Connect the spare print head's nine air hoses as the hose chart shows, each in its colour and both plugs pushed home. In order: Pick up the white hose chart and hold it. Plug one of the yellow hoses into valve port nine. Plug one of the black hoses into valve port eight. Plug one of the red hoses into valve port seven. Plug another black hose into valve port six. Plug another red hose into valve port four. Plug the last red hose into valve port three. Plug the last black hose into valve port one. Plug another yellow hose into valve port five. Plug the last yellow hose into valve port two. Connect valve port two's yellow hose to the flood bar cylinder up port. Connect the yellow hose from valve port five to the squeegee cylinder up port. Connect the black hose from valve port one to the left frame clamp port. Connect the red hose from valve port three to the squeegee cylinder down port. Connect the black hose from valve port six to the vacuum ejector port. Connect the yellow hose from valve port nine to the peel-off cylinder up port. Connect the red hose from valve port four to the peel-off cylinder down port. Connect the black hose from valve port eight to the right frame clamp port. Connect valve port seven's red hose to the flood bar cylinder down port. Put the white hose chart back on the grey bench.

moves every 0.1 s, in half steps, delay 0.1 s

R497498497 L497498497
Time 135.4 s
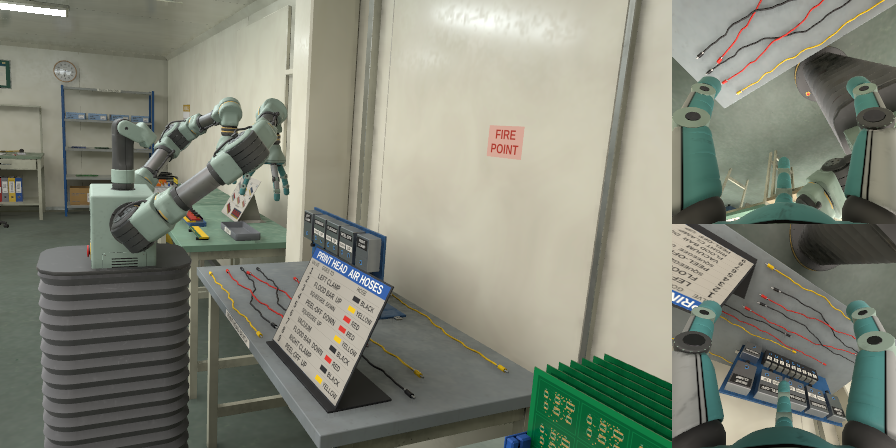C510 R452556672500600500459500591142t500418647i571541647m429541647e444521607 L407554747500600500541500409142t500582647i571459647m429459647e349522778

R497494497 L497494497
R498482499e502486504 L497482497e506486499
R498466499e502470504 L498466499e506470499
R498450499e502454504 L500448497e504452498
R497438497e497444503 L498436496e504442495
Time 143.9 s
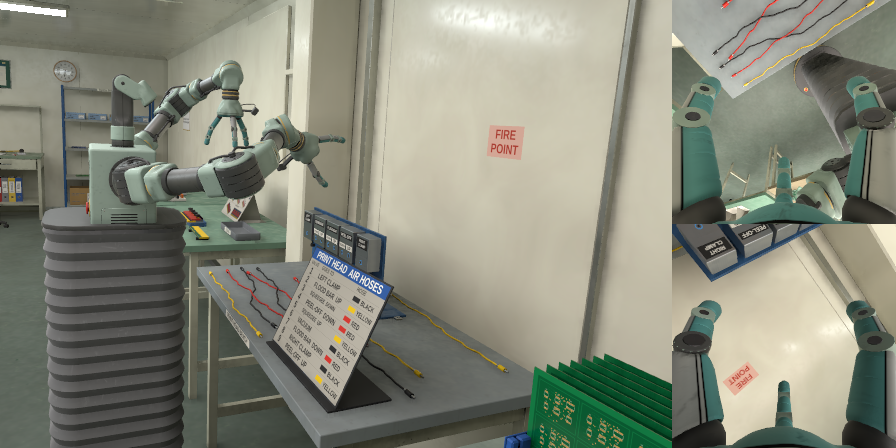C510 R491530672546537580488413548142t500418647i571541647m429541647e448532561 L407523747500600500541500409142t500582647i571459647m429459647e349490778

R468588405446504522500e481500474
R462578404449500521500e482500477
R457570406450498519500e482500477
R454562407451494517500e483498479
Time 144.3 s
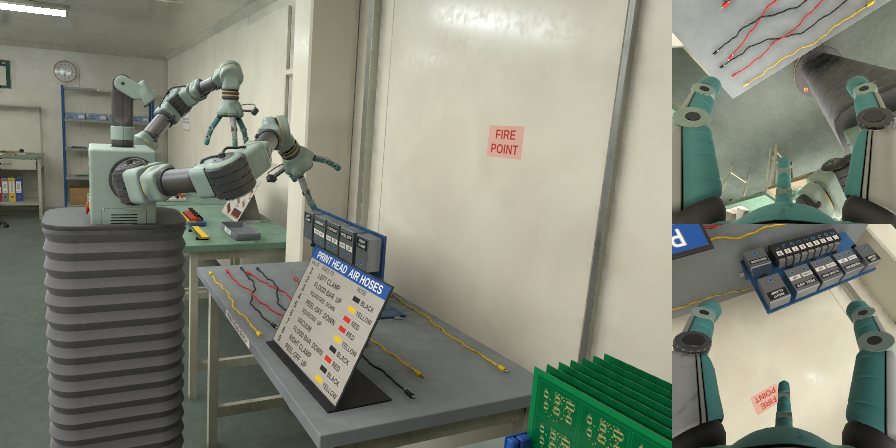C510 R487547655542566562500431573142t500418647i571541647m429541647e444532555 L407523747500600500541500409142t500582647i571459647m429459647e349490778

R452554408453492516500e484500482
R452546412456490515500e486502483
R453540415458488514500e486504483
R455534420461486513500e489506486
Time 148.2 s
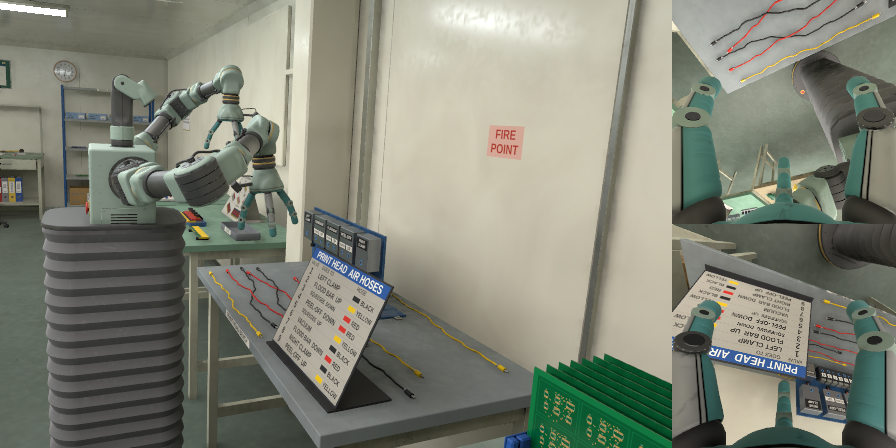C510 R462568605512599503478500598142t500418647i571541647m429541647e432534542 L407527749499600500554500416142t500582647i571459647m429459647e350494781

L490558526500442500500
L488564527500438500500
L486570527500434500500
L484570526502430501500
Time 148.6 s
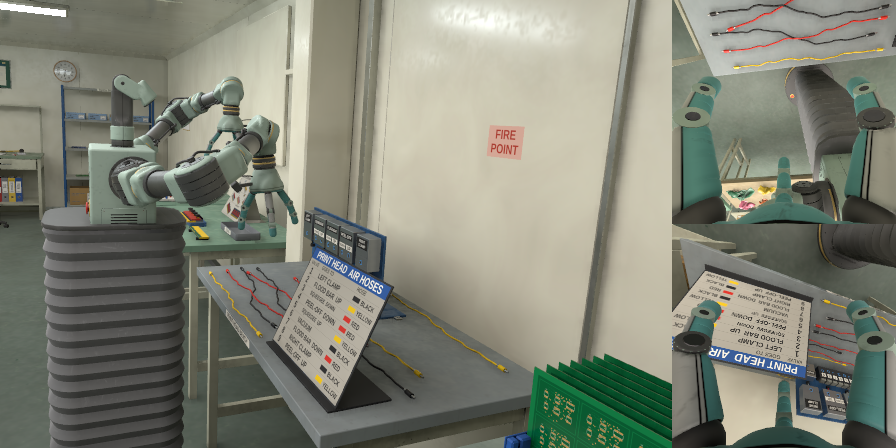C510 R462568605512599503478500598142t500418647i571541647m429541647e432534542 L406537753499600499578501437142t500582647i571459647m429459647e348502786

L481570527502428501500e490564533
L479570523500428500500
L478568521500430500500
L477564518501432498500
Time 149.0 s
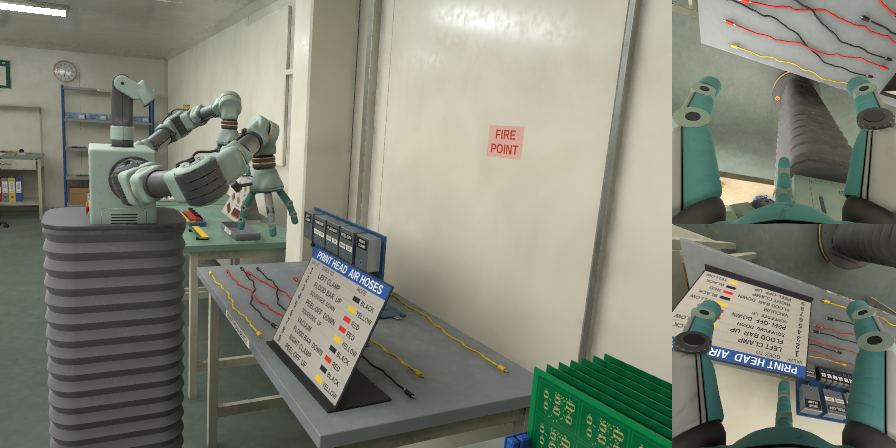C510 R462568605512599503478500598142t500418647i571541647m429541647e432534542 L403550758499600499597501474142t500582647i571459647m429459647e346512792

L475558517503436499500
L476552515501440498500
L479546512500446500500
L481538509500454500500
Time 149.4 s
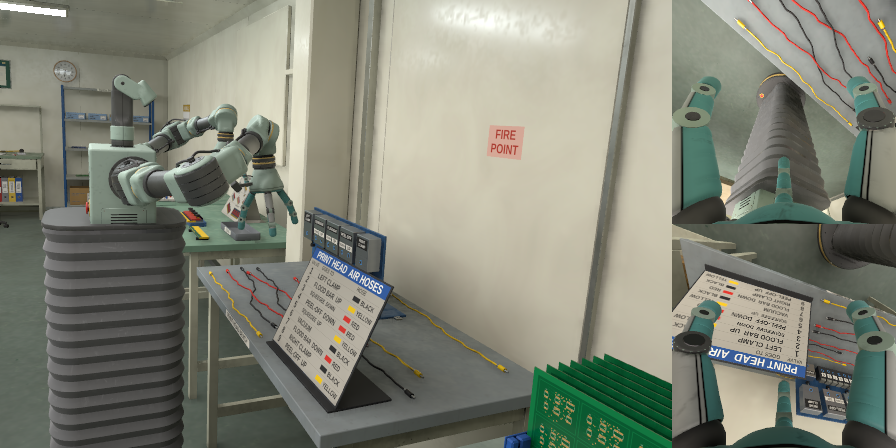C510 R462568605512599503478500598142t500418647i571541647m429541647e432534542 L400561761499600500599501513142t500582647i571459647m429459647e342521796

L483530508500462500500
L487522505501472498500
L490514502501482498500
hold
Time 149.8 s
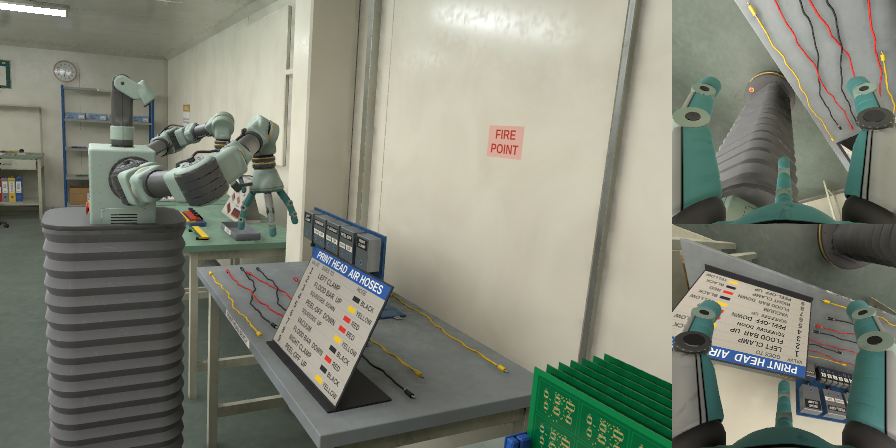C510 R462568605512599503478500598142t500418647i571541647m429541647e432534542 L397567762500600500593500537142t500582647i571459647m429459647e339526797

L496502500500496500500
hold
hold
hold
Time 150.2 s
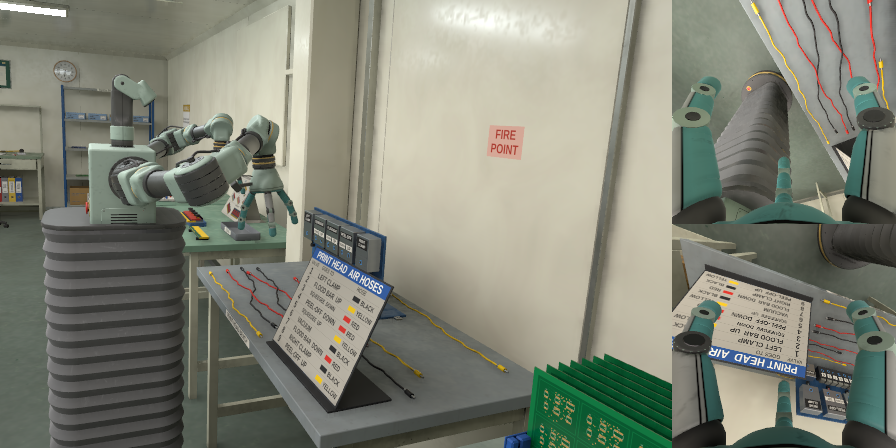C510 R462568605512599503478500598142t500418647i571541647m429541647e432534542 L397568762500600500591500541142t500582647i571459647m429459647e338527798

hold
L496496498
L495496498
L495494498
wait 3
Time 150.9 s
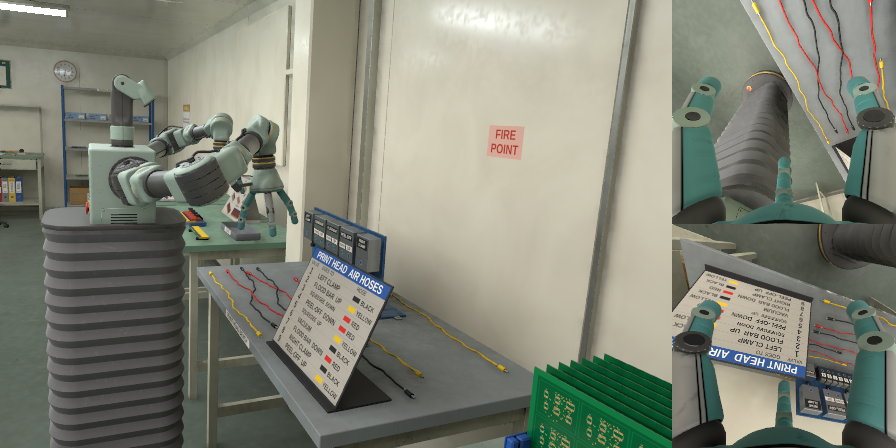C510 R462568605512599503478500598142t500418647i571541647m429541647e432534542 L396568762500600500591500541142t500582647i571459647m429459647e338527798

hold
B500498500
B501492500
B502485501
B504478501
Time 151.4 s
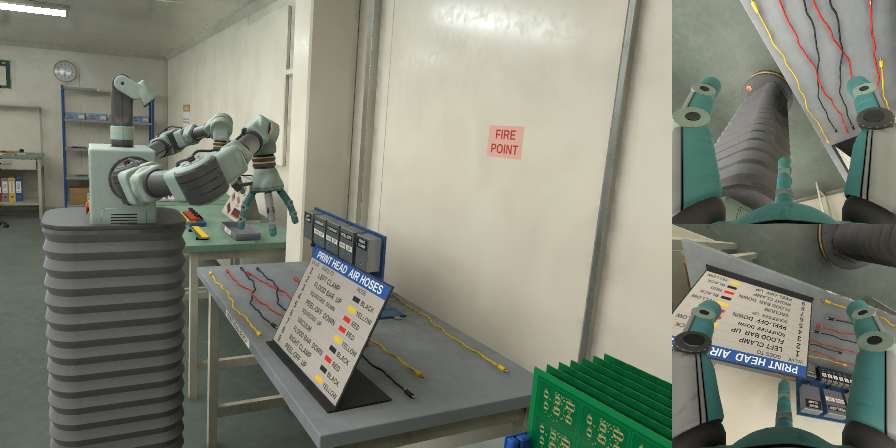C510 R462568605512599503478500598142t500418647i571541647m429541647e433534541 L397568761500600499591500541142t500582647i571459647m429459647e339527796

B505471501
B506464501
B506459501
L497498497 B507454501
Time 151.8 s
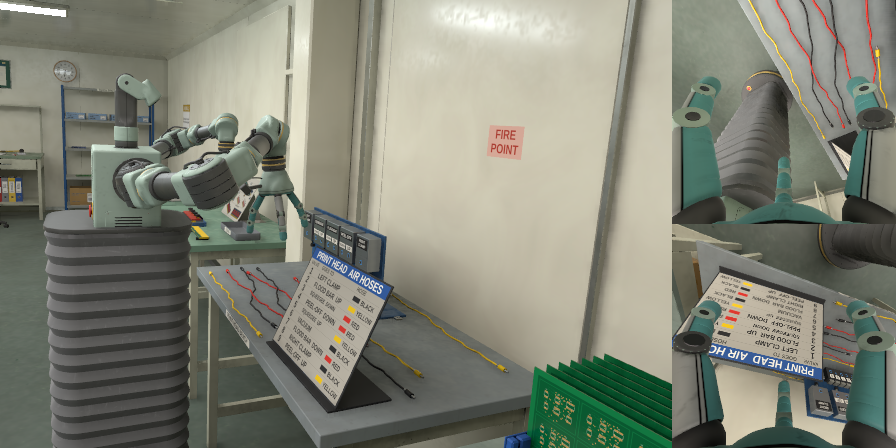C510 R471568593512599503478500598142t500418647i571541647m429541647e440534531 L405568749500600500591500541142t500582647i571459647m429459647e346527786

B508449501
B509444502
B509441502
B509439502
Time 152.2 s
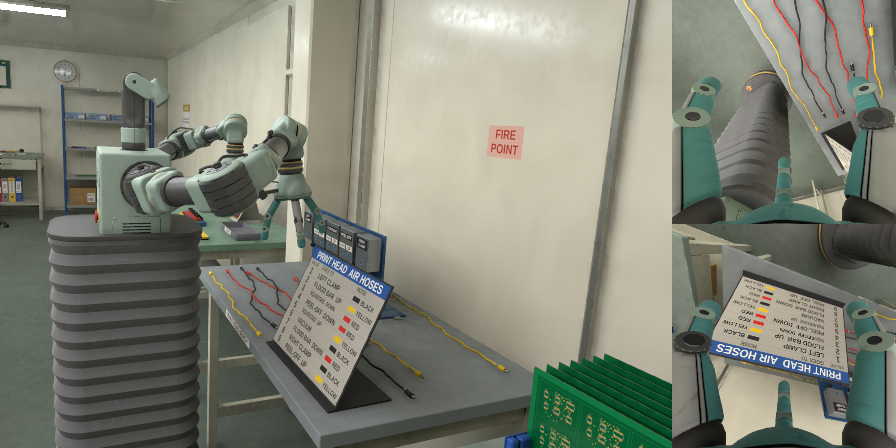C510 R483568575512599503478500597142t500418647i571541647m429541647e452534513 L416568731500600500591500542142t500582647i571459647m429459647e356527768

B510437502
R497498497 B510435502
B510435502
B510436502
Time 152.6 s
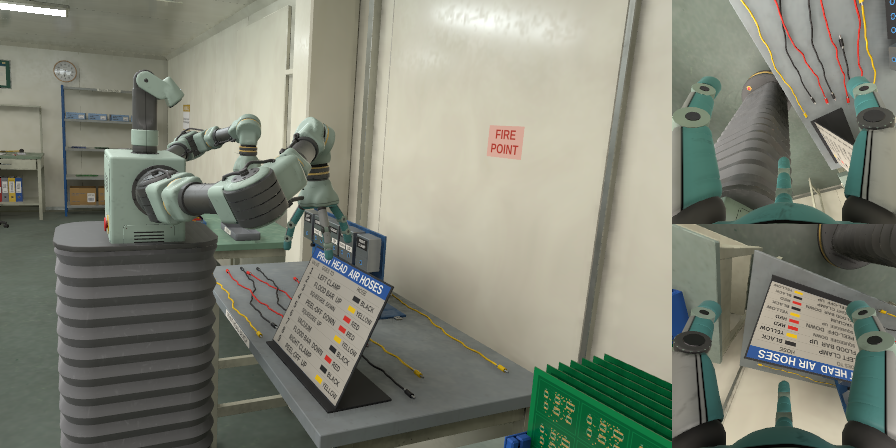C510 R499568551512599503477500597142t500418647i571541647m429541647e468534490 L432568707500600500591500542142t500582647i571459647m429459647e371527745

B510437502
B509439502
B509442501
B509446501
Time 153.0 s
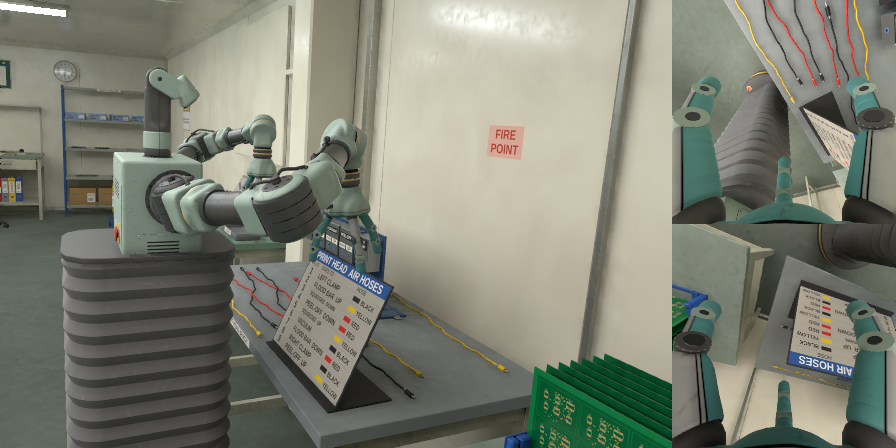C510 R515568529512599503476499597142t500418647i571541647m429541647e484534468 L446568684500600500590500543142t500582647i571459647m429459647e385527722

B508450502
B507455502
B506461501
B505467501
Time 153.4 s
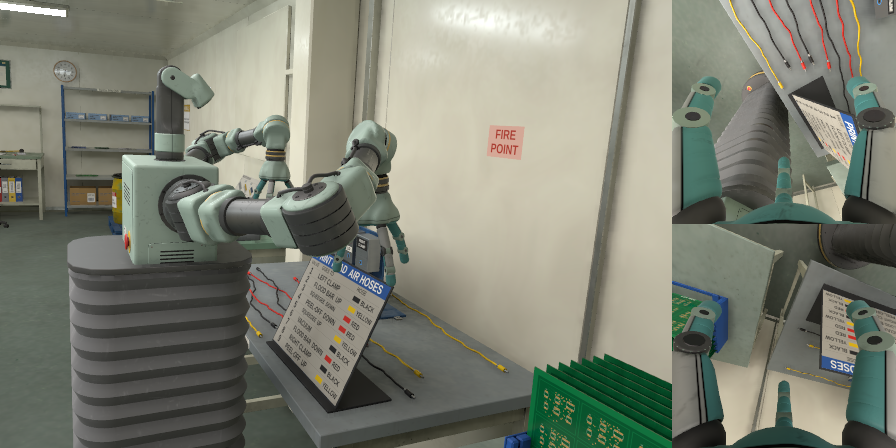C510 R529568510512599504476499597142t500418647i571541647m429541647e500534446 L459568665500600500590500543142t500582647i571459647m429459647e399527700

B504473501
B503479500
B502487500
B501494500
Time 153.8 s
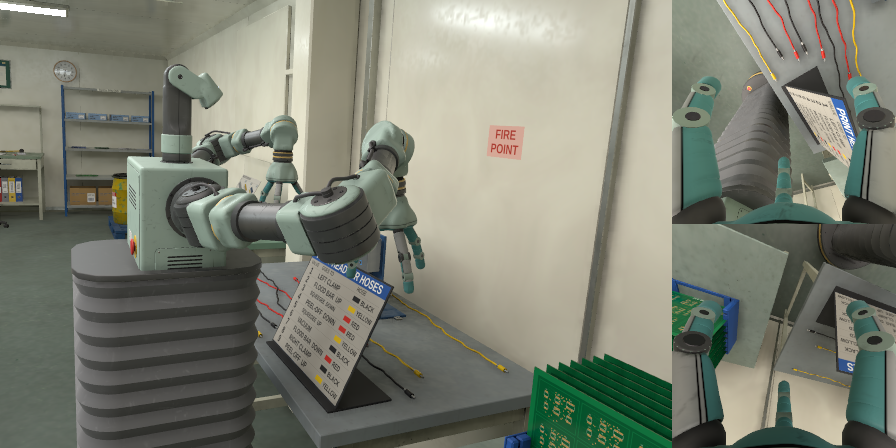C510 R533568503512599503476499597142t500418647i571541647m429541647e505534440 L464568658500600500590500543142t500582647i571459647m429459647e404527693

hold
hold
hold
hold
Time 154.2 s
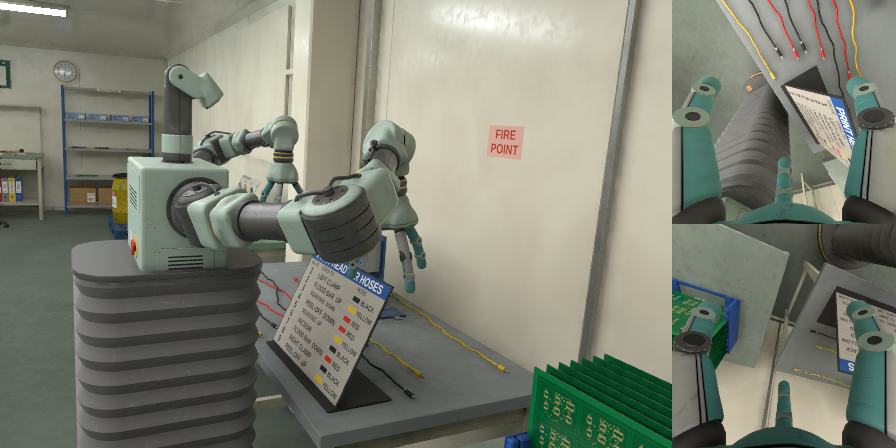C510 R533568503512599503476500597142t500418647i571541647m429541647e506534438 L464568658500600500590500543142t500582647i571459647m429459647e405527692

hold
hold
hold
hold
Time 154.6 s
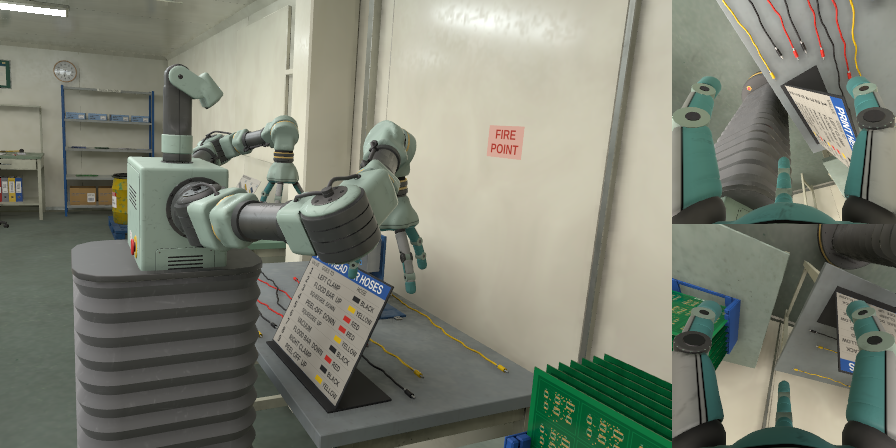C510 R534568502512599503476500597142t500418647i571541647m429541647e505534438 L464568658500600500590500543142t500582647i571459647m429459647e405527692

hold
L516502485499500502500t500493500i494503500m506503500
L537506465498500504500t500488500i489506500m511506500
L564510442497500507500t500489500i490506500m510506500
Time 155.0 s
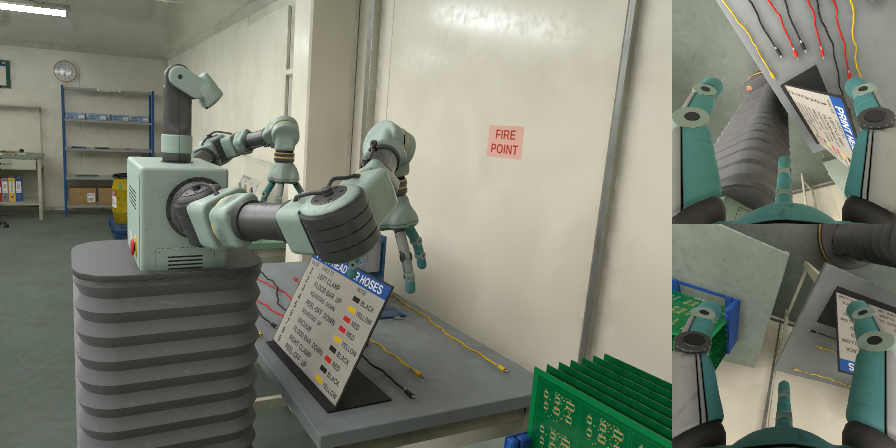C510 R533568503512599503476500597142t500418647i571541647m429541647e505534438 L465568657500600499590501543140t500578647i567461647m433461647e406527692

L581512428496500509500t500491500i491506500m509506500
L590514419495500511500t500494500i490506500m509506500
L594516416495498511500t500495500i490506500m510506500
L592516416495498511500t500495500i490505500m510505500
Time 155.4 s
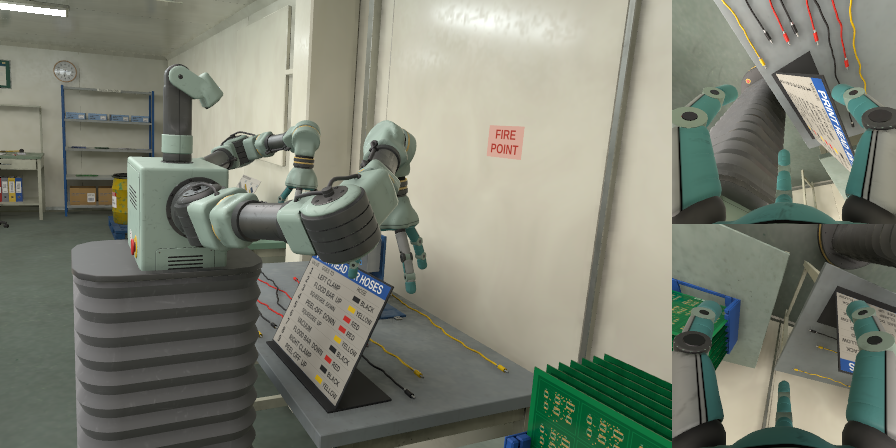C510 R534568503512599503476500597142t500418647i571541647m429541647e506534438 L479571645494600497590507543112t500566647i554469647m445469647e424526688

L591516417493498510500t500493500i490505500m510505500
L591516417494500508500t500492500i490506500m510505500
L591516417494500508500t500492500i490506500m510506500
L593516418496500509500t500492500i490506500m510506500
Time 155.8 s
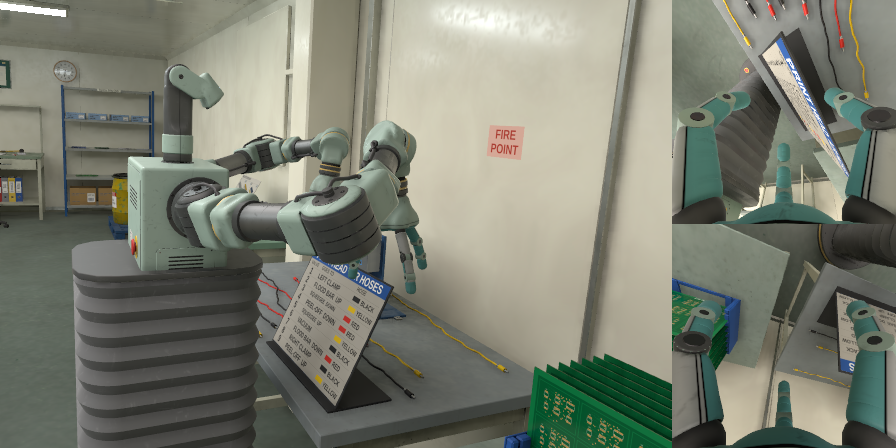C510 R534568503512599503476500597142t500418647i571541647m429541647e505534438 L496574630487599494589515544088t500557647i542475647m457475647e445527678

L593516418495500511500t500491500i496503500m505503500
L590516419496498509500t500491500i495503500m504503500
L587516422494498508500t500489500m503502500
L575514432495498506500t500496499i494503498m506504498
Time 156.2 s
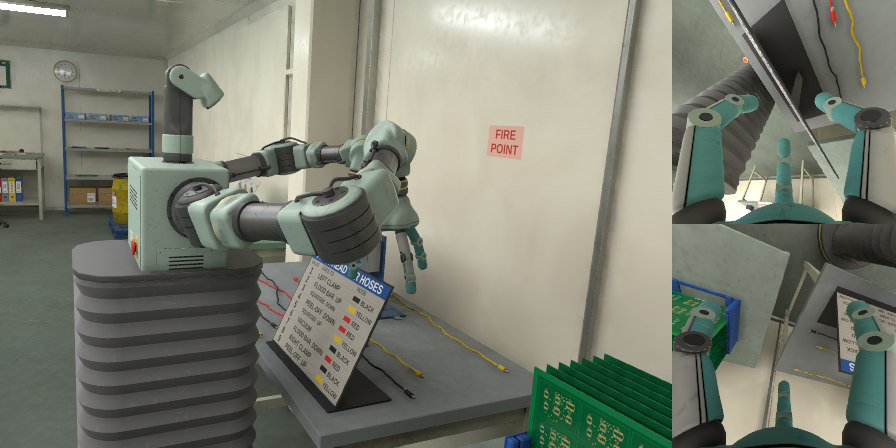C510 R534568502512599503476500597142t500418647i571541647m429541647e505534438 L512577616480598491587522544069t500546647i535480647m464480647e463527663

L559510446496500505500t500483496i477513492m524514492
L536504466t500496499i496502499m504502499
Lt500484496i485508495m515508495
L501500498500500500500t500504502i512493504m488493504
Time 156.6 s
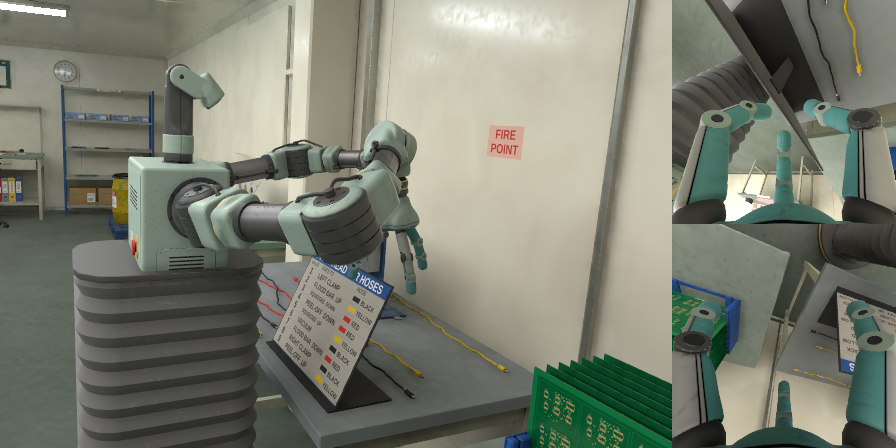C510 R534568502512599503476500597142t500418647i571541647m429541647e505534438 L522579607477597488586526543042t500534645i523487644m478487644e474528649

Lm489494503
hold
hold
L488516497
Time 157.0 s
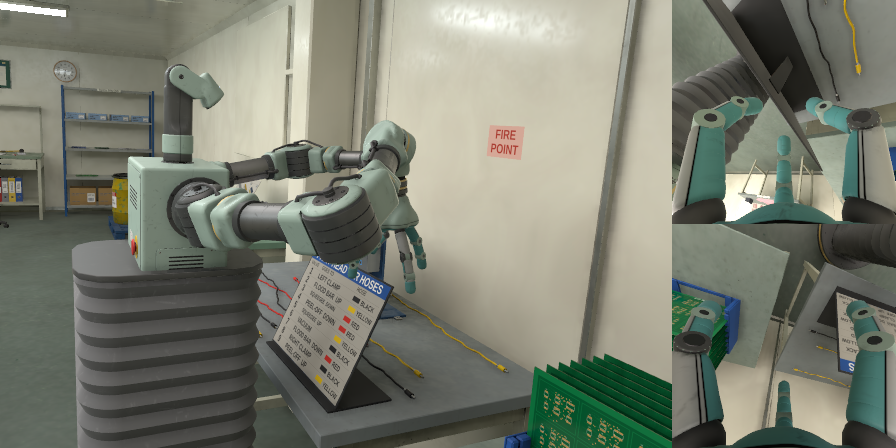C510 R534568503512599503476500597142t500418647i571541647m429541647e505534438 L522579607477597489586526543058t500537647i532481647m468482647e474528648

L478534494
L468556493
L462564495
L463566493e494562522
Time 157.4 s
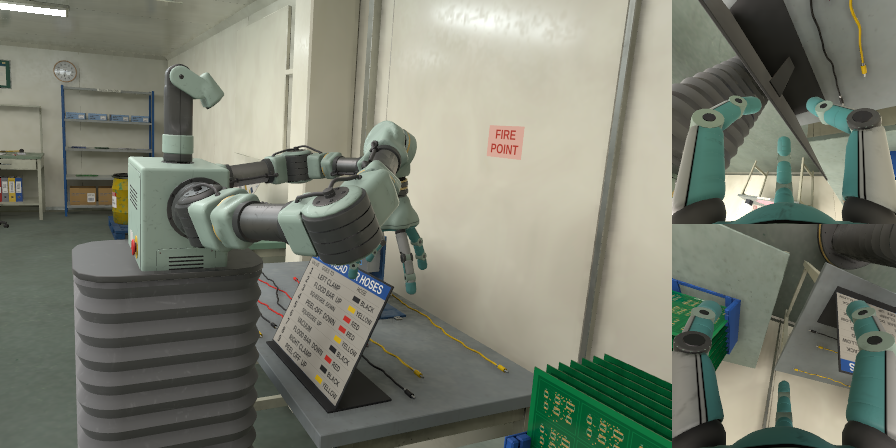C510 R534568502512599503476499597142t500418647i571541647m429541647e505534438 L519586606477597489586526543060t500538647i533481647m467481647e474532650

L466562492
L469556490
L472552489
L477548489
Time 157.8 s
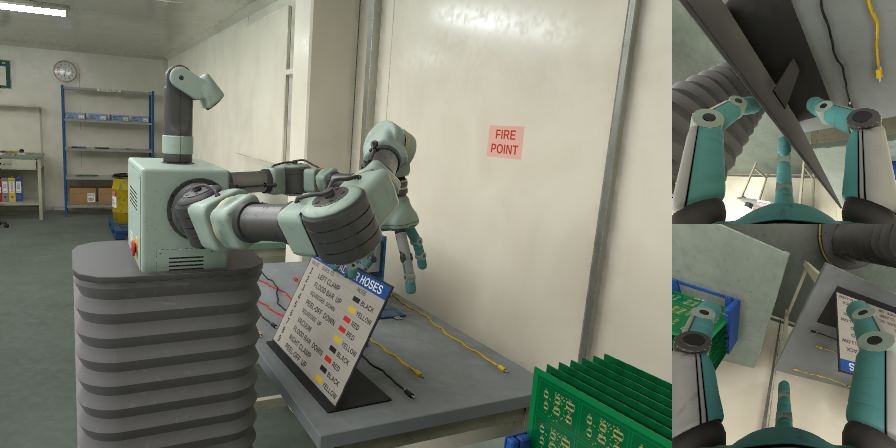C510 R534568503512599503476500597142t500418647i571541647m429541647e505534438 L514598604477597489586526543060t500538647i533481647m467481647e472544655

L478544491
L485528495
L489512499
hold
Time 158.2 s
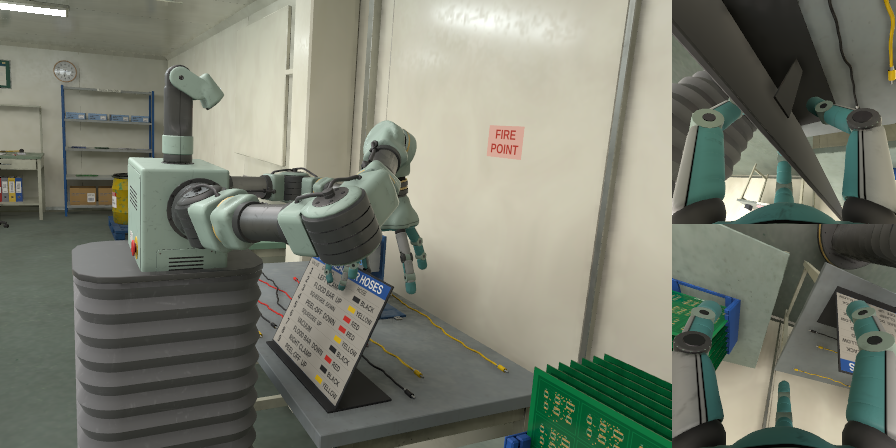C510 R534568502512599503476500597142t500418647i571541647m429541647e505534438 L511603603477597489586526543060t500538647i533481647m467481647e471548656

hold
L496498500
hold
Lt500495500i495503500m504502500
hold
Lt500495500i495503500m504502500
Lt500495500i495503500m504502500
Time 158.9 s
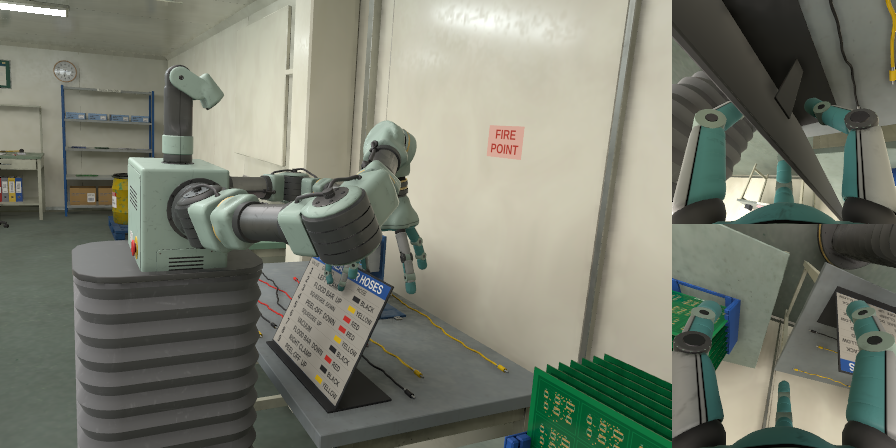C510 R534568502512599503476500597142t500418647i571541647m429541647e505534438 L511604603477597489586526543052t500533647i529483647m470483647e471548656

Lt500495500i495503500m504502500
Lt500495500i495503500m504502500
Lt500495500i495503500m504502500
Lt500495500i495503500m504502500
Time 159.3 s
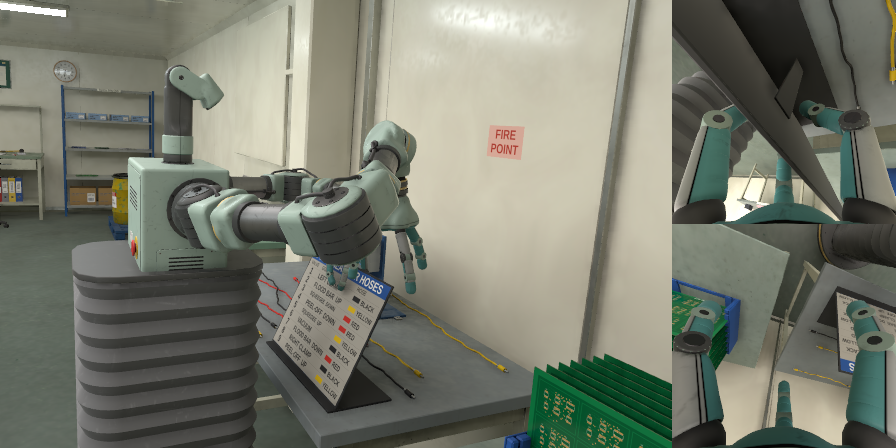C510 R534568502512599503476500597142t500418647i571541647m429541647e505534438 L511604603477597489586526543040t500527647i523486647m475485647e471548656

Lt500495500i495503500m504503500
Lt500495500i495503500m504503500
Lt500495500i495504499m504503500
Lt500495500i494504499m504502500
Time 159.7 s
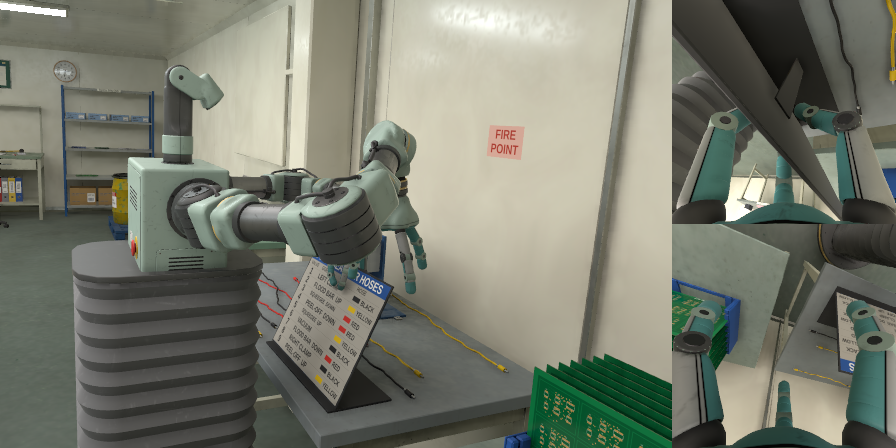C510 R534568502512599503476500597142t500418647i571541647m429541647e505534438 L511604603477597489586526543030t500522647i519488647m478488647e471548656

Lt500495500i494504499m505503500
Lt500495500m505503500
Lt500495500i495505499m505503500
Lt500495500i495505499m505504499
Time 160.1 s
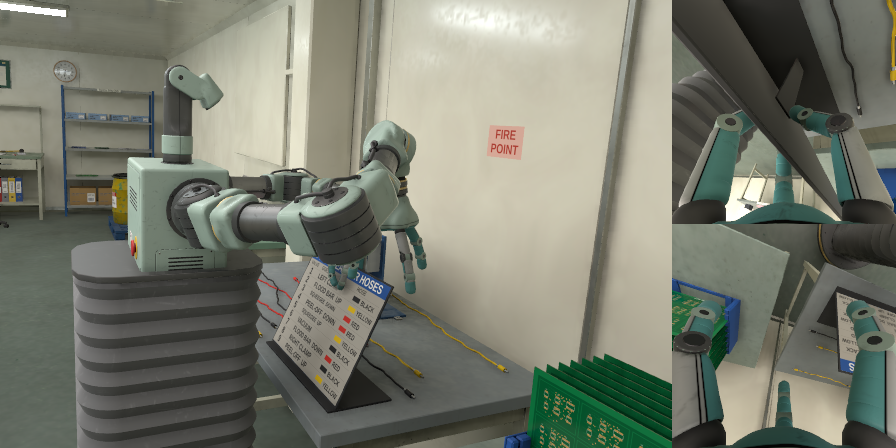C510 R534568502512599503476500597142t500418647i571541647m429541647e506534438 L511604603477597489586526543019t500515647i515490648m483489647e471548656

Lt500495500i494505499m506504499
Lt500495500i494505499m506505499
Lt500495500i493506499m506505499
Lt500495500i493506498m506505499
